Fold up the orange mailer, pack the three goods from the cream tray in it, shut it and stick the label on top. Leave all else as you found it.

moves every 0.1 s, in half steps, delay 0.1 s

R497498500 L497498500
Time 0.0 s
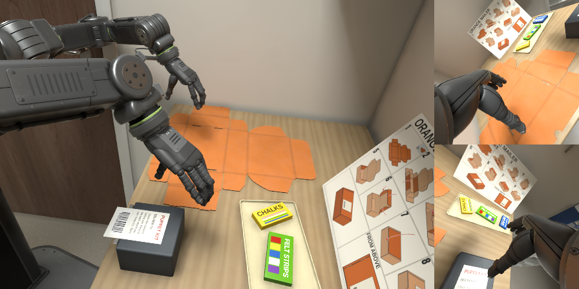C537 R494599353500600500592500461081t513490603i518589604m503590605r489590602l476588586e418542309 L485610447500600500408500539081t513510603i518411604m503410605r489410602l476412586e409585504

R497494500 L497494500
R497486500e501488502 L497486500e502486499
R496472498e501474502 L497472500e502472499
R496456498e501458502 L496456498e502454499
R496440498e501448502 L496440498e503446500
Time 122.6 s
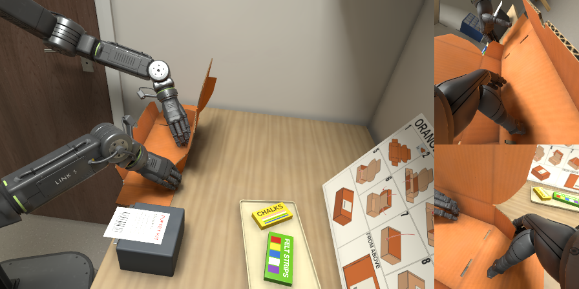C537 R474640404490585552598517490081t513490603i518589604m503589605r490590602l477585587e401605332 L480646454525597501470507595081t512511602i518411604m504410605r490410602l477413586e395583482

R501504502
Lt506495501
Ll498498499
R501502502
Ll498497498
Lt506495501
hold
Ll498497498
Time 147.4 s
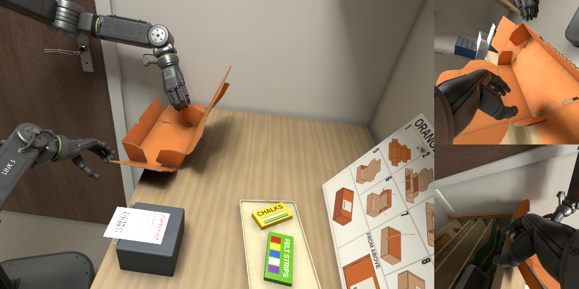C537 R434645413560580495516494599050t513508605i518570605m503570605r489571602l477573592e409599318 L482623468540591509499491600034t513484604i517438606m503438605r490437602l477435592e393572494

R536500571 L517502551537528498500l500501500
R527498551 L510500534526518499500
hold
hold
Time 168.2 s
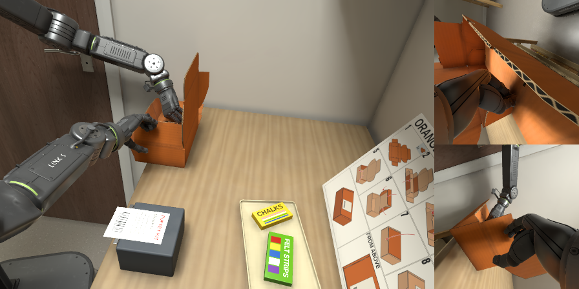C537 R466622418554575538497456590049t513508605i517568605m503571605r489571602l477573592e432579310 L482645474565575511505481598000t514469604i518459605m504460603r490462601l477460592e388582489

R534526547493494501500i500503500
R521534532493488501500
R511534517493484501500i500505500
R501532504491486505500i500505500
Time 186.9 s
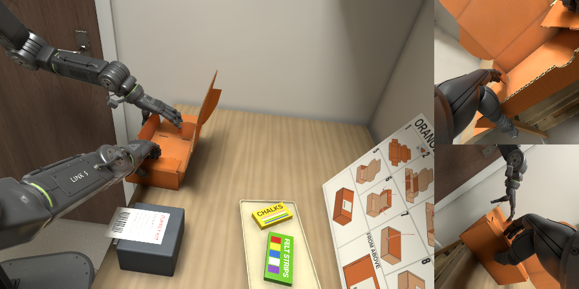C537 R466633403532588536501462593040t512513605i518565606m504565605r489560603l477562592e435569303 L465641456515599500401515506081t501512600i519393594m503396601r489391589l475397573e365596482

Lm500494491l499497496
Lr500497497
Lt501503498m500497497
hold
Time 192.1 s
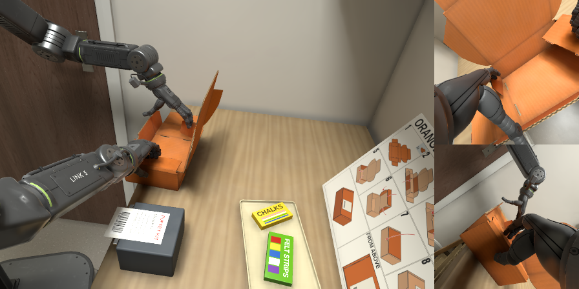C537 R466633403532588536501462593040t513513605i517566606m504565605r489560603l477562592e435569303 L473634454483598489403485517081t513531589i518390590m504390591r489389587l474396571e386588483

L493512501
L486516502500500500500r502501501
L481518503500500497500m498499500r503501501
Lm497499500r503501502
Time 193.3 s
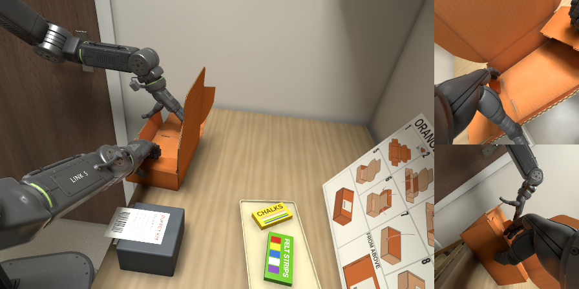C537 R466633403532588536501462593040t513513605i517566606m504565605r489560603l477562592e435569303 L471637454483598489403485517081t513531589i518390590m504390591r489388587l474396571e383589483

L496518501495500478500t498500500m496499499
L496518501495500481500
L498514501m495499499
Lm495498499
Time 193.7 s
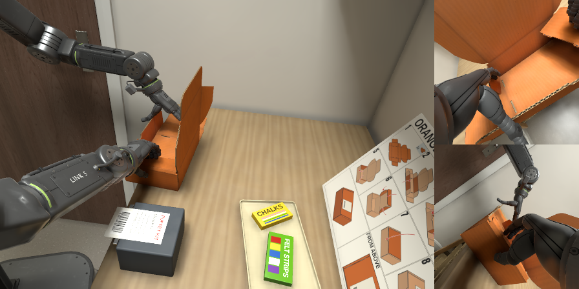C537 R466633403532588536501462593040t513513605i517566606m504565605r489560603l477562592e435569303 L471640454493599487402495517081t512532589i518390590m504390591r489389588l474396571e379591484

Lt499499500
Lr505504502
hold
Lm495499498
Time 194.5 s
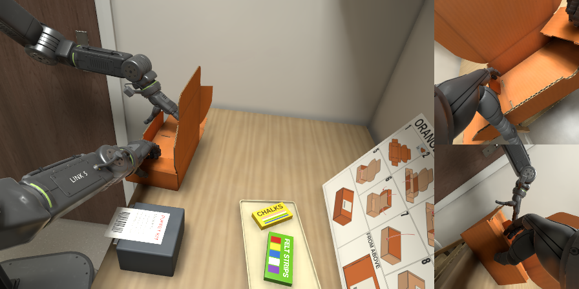C537 R466633403532588536501462593040t513513605i517566606m504565605r489560603l477562592e435569303 L471640454495599487402497517081t500524594i518390590m504390591r489389587l474396571e378591484

Lt504501501m494498499
Lt504500501
Lt501499501r504504503
hold
hold
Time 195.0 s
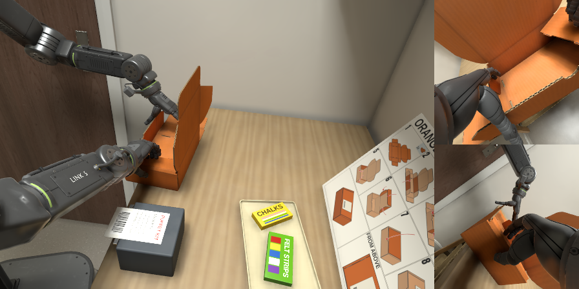C537 R466633403532588536501462593040t513513605i517566606m504565605r489560603l477562592e435569303 L471640454495599487402497517081t502523596i518390590m503389591r488389587l474396571e378591484

R501502507497508497500
R503504513492516494500
R506506516485518497500
R506506513477516504500
R506504510472514507500
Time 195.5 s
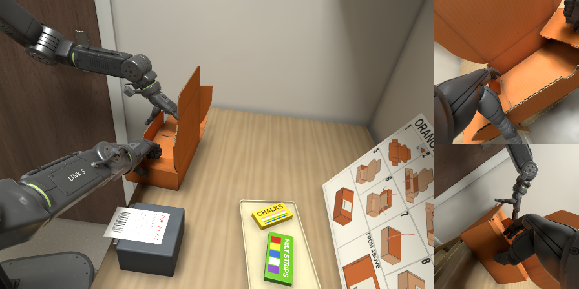C537 R467634404536589529506466594040t512513605i518565606m504565605r489560603l477562592e435571305 L471640454495599487402497517081t502523596i518390590m503389591r488389587l474396571e378591484

R505504509469512510500
R504506507466512513500
R502506506465510514500
R504506505463510515500t501501500
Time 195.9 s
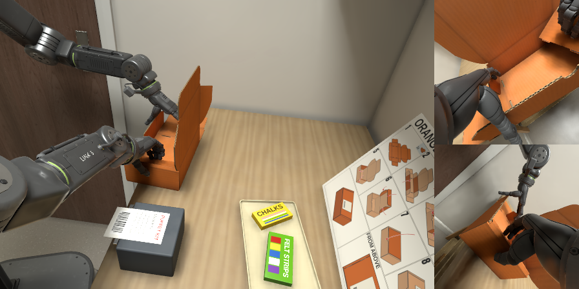C537 R467635405532594512515483597040t512513605i518565606m504565605r489560603l477562592e443564312 L471640454495599487402497517081t502523596i518390590m503389591r488389587l474396571e378591484

R504506505463510512500
R503504503472508510500
hold
hold
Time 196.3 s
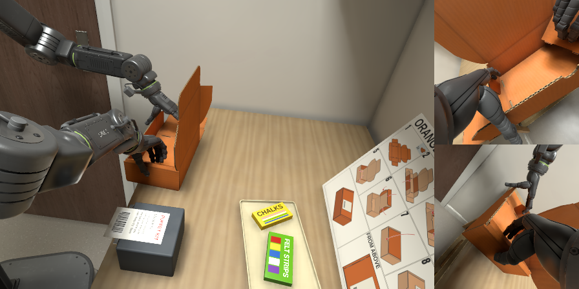C537 R468636406525596494520501598039t513513605i518565605m504565605r489560603l477562592e448559320 L471640454495599487402497517081t502523596i518390590m503389591r488389587l474396571e378591484

hold
R499500498
hold
R499504498t500504499i500497499m500499500
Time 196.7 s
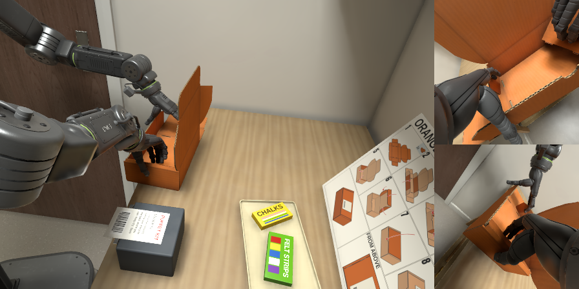C537 R468636406525597492520503598039t513513605i518565605m504565605r489560603l477562592e448559320 L471640454495599487402497517081t502523596i518390590m503389591r488389587l474396571e378591484

R503512497502500499500t500508499i500496500m500498500e501504507
R505520496
R507526496503500497500t500508499i500495500m500497500r500498500l500498500
R509528495r500497500l500497500
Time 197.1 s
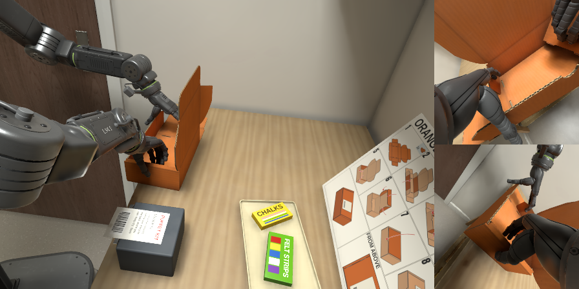C537 R469639405525596492520502598033t513517604i518562605m504563605r489559603l477561592e448559320 L471640454495599487402497517081t502523596i518390590m503389591r488389587l474396571e378591484

R507530496503498497500t500504499
R509528495t501503500i500499500 Lt497497501
R507528496502498496500t500501500 Lt495495501
R507524496i500501500m500501500 Lt494495501
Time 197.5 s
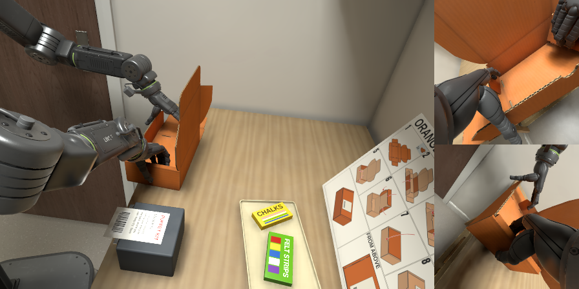C537 R470643405526596494520501598031t513517604i518560605m504561605r489557603l477559592e447562321 L471640454495599487402497517081t500521596i518390590m503389591r488389587l474396571e378591484

Rt500501500 Lt495495501
Rt501500500 Lt498496502
Rt500499500 Lt501498501
hold
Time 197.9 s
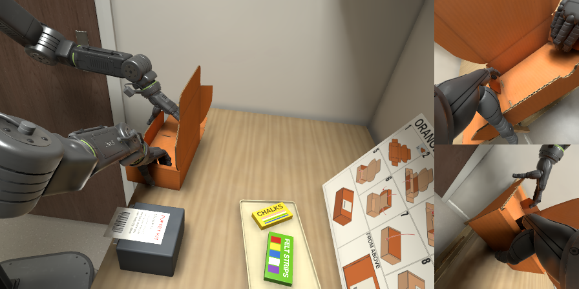C537 R471645404527596494519500598033t513516604i518561605m504562605r489557603l477559592e446564321 L471640454495599487402497517081t498519597i518390590m503389590r488389587l474396571e378591484

hold
R498500494t500508499i500496500m500498500r500498499 Lt499498501
R497500490t501520495i500490498m500495499r500497499 Lt498497501
R497500487t502523493i500488497m500494498
R497500487t502522493i499487496m500493498r500496499l500498500 Lt498498500
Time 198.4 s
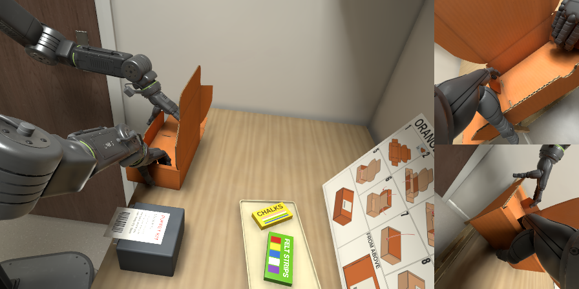C537 R471645403527596494520501598019t513526603i518556605m504558604r489555602l477559592e446564320 L471640454495599487402497517081t497518597i518390590m503389590r488389587l474396571e378591484

R497498487t502517494i499487496m500494499l500496500
R497498487t502516495i499486496m500495500r501496499
R498496488t503516495i500485496m500494499r501495499l500496500
R498496491t503517494i500483495m500493498l500497500
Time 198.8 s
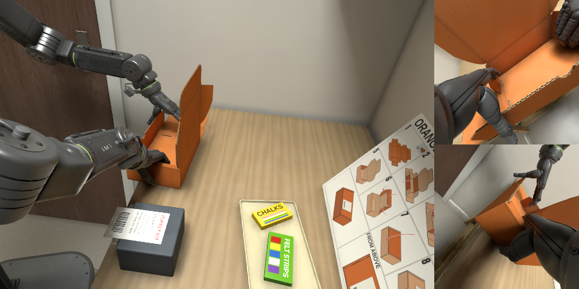C537 R470645402527596494519500598011t513531602i517555605m504555604r490554602l477555592e445563318 L471640454495599486402497518081t496519596i518390590m503388590r488389587l474396571e378591484

Rt503517493i500482494m500491497r500495498l500497500
Rt503519492i499481493m500490497r500494498l500497500
Rt503521490i499480492l500497499
Rt503523489m500491496l500497499
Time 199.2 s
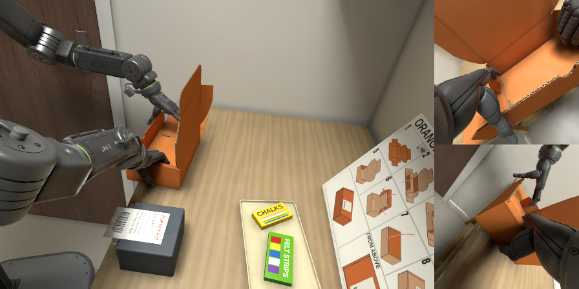C537 R470644401527596495519500598008t513532602i518552605m504553604r490552601l477552592e445563318 L471640454495599487402497518081t497519596i518390590m503388590r488388587l474396571e378591484

Rt503524488i498480492m500490496
hold
Rt503525487r500496499
hold
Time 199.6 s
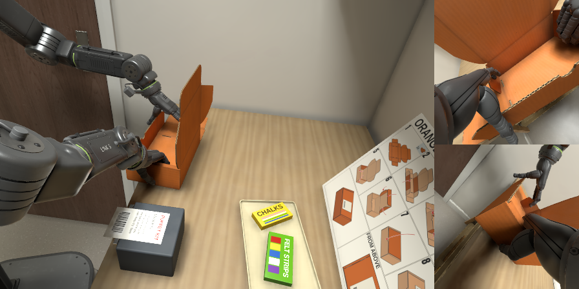C537 R470645401527596494519500598007t512532602i514551605m503551604r489552601l476551592e445563318 L471640454495599487402497518081t497519597i518390590m503388590r488388587l474396571e378591484

hold
L497492500
L497484500
L498476501
Rt504525488i503481491m501490495r501495499 L498470501
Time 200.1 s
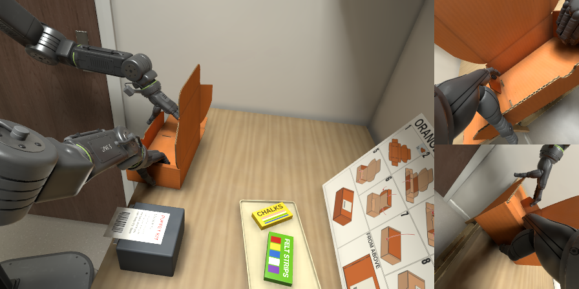C537 R471645401527596494519501598007t512532602i514551605m503551604r489551601l476551592e445563318 L471639454494599487402497518081t497518597i518390590m503389591r488389587l474396571e378591484

L497460500t497497501
L499450498t495495501
L497436500t494495501m495497498
L500430500t496497500
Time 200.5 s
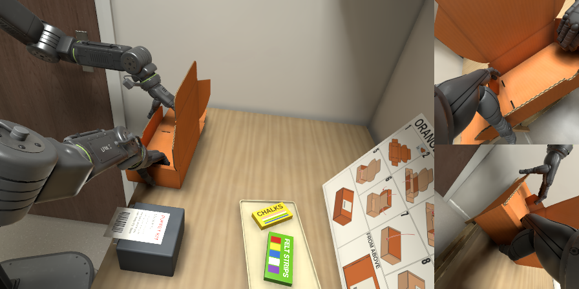C537 R470645401527596494519500598007t512531603i514550604m503550604r490550601l477550591e445563317 L471632454494599487402496518081t493515598i518390590m504391592r487388587l474396571e379590486

L498444501t499499500m494496497
L498464501t502502500m494495496
hold
hold
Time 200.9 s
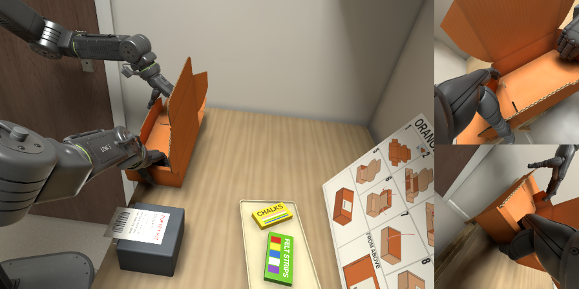C537 R470644401528596495519500598006t513531603i514549604m504550603r490549601l477550591e445563317 L470626454494599487402496518081t493516598i518390590m505391592r486387586l474396571e379588488

hold
hold
Li500501501m497495496r503504503
Lt504499502i500505505m497498499
Lt508497504i500513511m497504505r503511508l500502502
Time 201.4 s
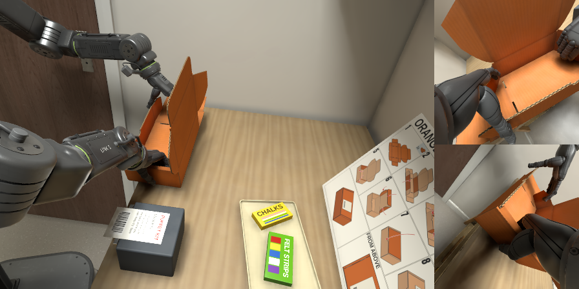C537 R470644401528596495519499598006t513531603i514549604m504550603r490549601l477550591e445563317 L470625454494599487402496518081t494516598i518391590m505391592r486387586l474396571e379588488

Lt513496505i500516512m498513510r504514511l501508508
Lt511495504i500515509m498516510r504521514l501510510
Lm498510506l501512510
Lt506496502i500506502m498504503l501508506
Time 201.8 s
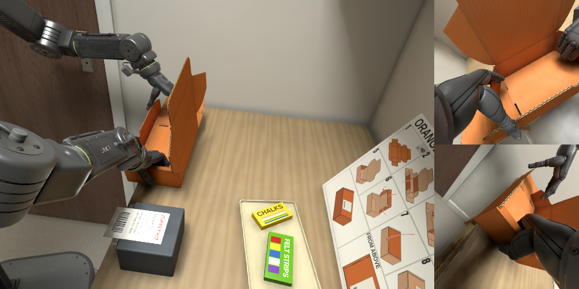C537 R470645401528596495519500598006t512531603i514549604m504550603r490549601l477550591e445563317 L471625454494599486402496518081t506513602i517407603m505406602r487400597l476405581e379588488

Lt505496502m497505503r503509504
Lt506496502i500502501r503510504
R497498500498500501500 Lt507496502i500502501m497504502r503509503
R498498501497500503500 L499496498t506495502i500501501m496502501r503509503
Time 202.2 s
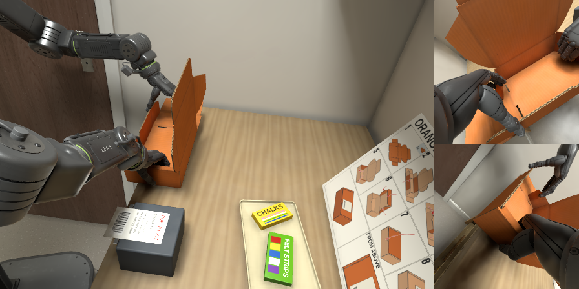C537 R470645401527596494519500598006t512531603i514549604m504550603r490549601l477550591e445563317 L471625454494599486402497518081t511513602i517411604m505411606r488407601l477412586e379588488

R498498501495500504500 Lt505494502i500499500
Lt504493503i500499500r503508502
R499498498497502500500 Lr504507502
Lt503492503m496499499
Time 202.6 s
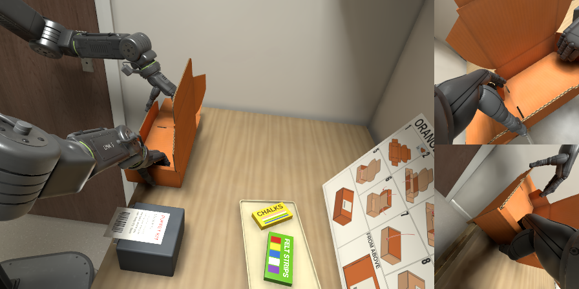C537 R470645401526596493518502598006t512531603i514549604m504550603r490549601l477550591e446562319 L471625454494599486402496518081t513514602i517411604m505413607r488410602l477412586e379588488

Lt503491503
Lt503490503m495498498r504507501
R499498498500500500500 L499498498500500500500
Lt503490503m495497499
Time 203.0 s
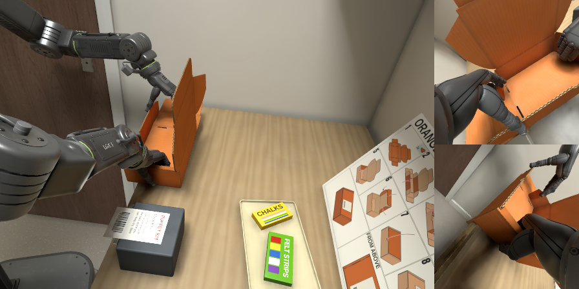C537 R470645401526596493519502598006t512531603i514549604m504550603r490549601l477550591e446562318 L471625454494599486402496518081t513512603i517411604m504412605r488409602l477412586e379588488

R498498501498502501500 L497498497502498499500r505508501
R498498501495502504500 L499496496m494497499r505509502
R497500503491502505500 L497494497t503490503
R498500501490500506500 L499492498r505510502
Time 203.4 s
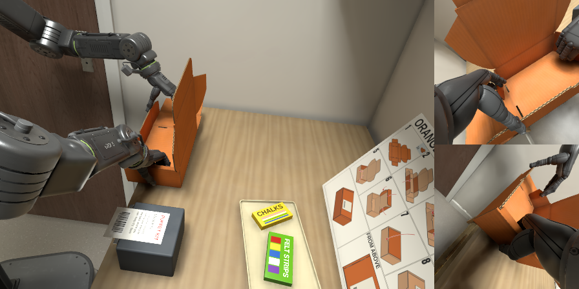C537 R471644401525596492519504598005t512531603i514549604m504550603r490549601l477550591e447561319 L471625454494599487402496518081t512512603i517411604m504411605r488408602l477412586e380588488

R498500504487500506500 L499492498m494497499r506510502
R500500503487500506500t503524488i503482493m500491496r499497499 L499494498t501500500m499499500r501500500
R500498503487500506500 L499494498t498506498m501501501r499494499
R500500503488500507500 L497494500t497507498m502502501
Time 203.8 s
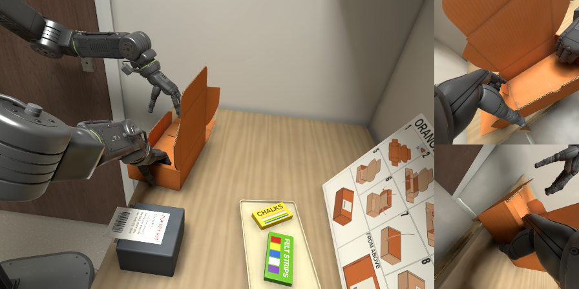C537 R471645401522596485518511598004t513532603i513549604m503549603r489548601l477550591e449558324 L471624454494599487402497518081t515505605i517411604m500408605r492416603l477412586e380588488

R500498503488500507500t502524488i503481491r500499500 L497494500t498505498m502502501r498494499
L497494500m502502500r498496499
Lm502501500
Rt499525488i499486494m501493496r501498500
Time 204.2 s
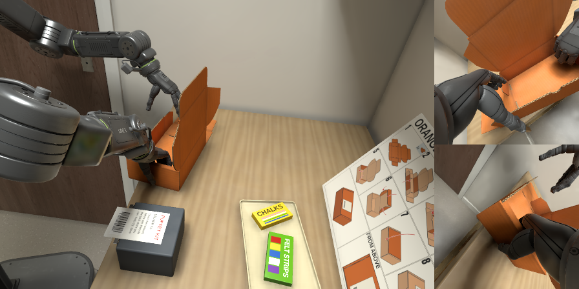C537 R471645402519596480518517597004t515531603i519548605m503547603r489547601l477550591e450556327 L471623454494599487402497517081t513510603i517411604m503410605r490410602l477412586e380587488

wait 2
Ri500485493r500498499
hold
R496500498
R495498497
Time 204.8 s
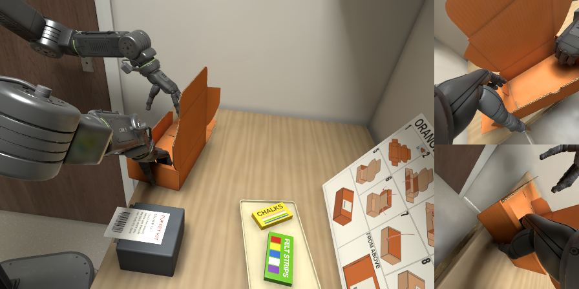C537 R471645402519596480518517597004t514532603i516549605m504547603r489546601l477550591e450556327 L471623454494599487402497517081t513510603i517411604m503410605r489410602l477412586e380587488

hold
hold
Rt498524488i500484493r501498499
hold
hold
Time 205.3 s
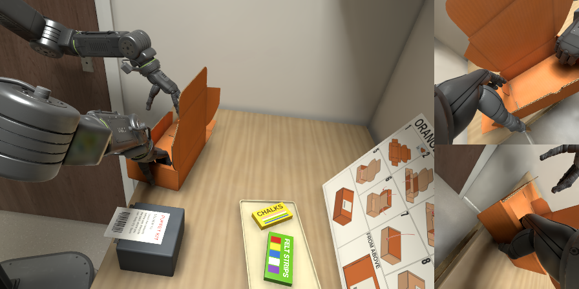C537 R470645402519596480518517597004t514532603i515549604m504548603r490546601l477550591e450556327 L471623454494599487402497517081t513510603i517411604m503410605r489410602l477412586e380587488

Ri502483492
hold
hold
Rt499523488i503482491
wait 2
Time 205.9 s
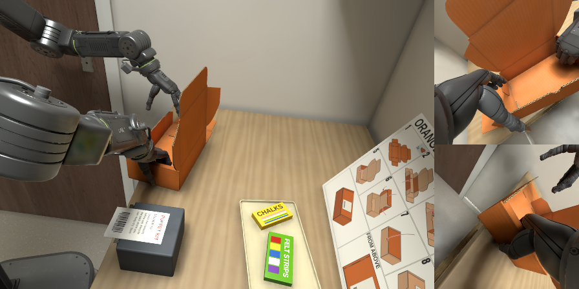C537 R470645402519596480518517597004t513532603i516549604m503547603r490546601l477550591e450556327 L471623454494599487402497517081t513510603i517411604m503410605r489410602l477412586e380587488

Ri500486494
hold
Rt498524488i499487495
hold
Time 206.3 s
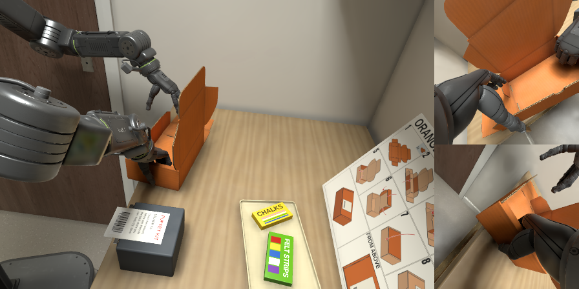C537 R470645402519596480518517597004t514531603i518548605m504547602r490546601l477550591e450556327 L471623454494599487402497517081t513510603i517411604m503410605r489410602l477412586e380587488

R497500497 L496498493502502499500
R496500493 L493498470504512492500
R496500485500498500500 L489498444508524485500
R493498472500496500500 L486498423512532480500
R491498461500494500500 L483498415515536477500
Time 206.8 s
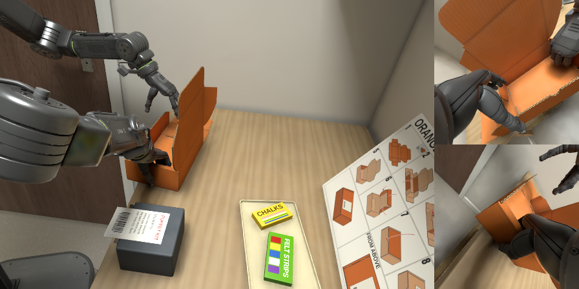C537 R470645400519596480517517597004t514531603i518548605m504547603r490546601l477550591e450556325 L470623448499600491404502527081t513510603i517411604m503410605r489410602l477412586e379589487

R490498454500492500500 L482498413514538476500
R490500451498492501500 L483498415514540476500
R490500451498490501500 L488500427510540478500
R490498451498492501500 L494500440510542481500
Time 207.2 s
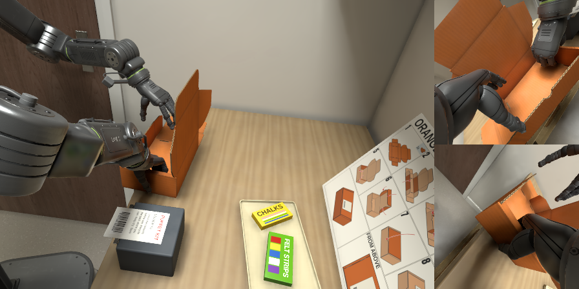C537 R469645393520596481513517598004t513531603i518548605m504547603r490546601l477550591e449554319 L468623435511599498412511547081t513510603i517411604m503410605r489410602l477412586e379591484

R489498452500492500500 L500502453507544486500
R490500454500492500500e496482470 L505502465507546489500
R491500461 L507502471506546492500
R494500471500494500500 L509502474508546491500
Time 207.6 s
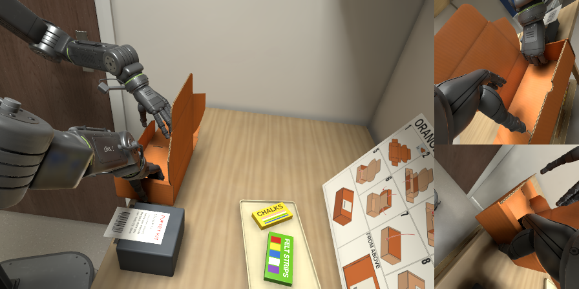C537 R468645385521596482509517598004t513531603i518548605m504547603r490546601l477550591e448552313 L469623428517599499427514567081t513510603i517411604m503410605r489410602l477412586e383589485

R494498484 L511504475509544492500
L509508477509544492500
L509514479513544494500
L507520481517544496500
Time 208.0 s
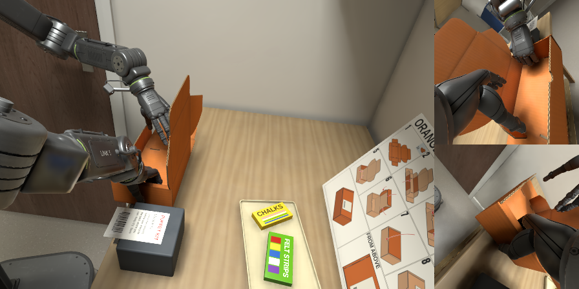C537 R467645383521596482507517598004t513531603i518548605m504547603r490546601l477550591e448551312 L471625424521598499447512584081t513510603i517411604m503410605r489410602l477412586e388586485

L507524481520542496500
L506524482520538496500
L504516486514526498500
Rr500497498
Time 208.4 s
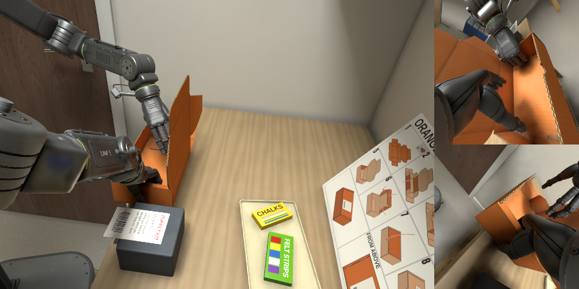C537 R467645383521596482507517598004t513531603i518548605m504547603r490546601l477550591e448551312 L472629422523597505466503594081t513510603i517411604m503410605r489410602l477412586e394584482

L499502498503506500500
hold
hold
hold
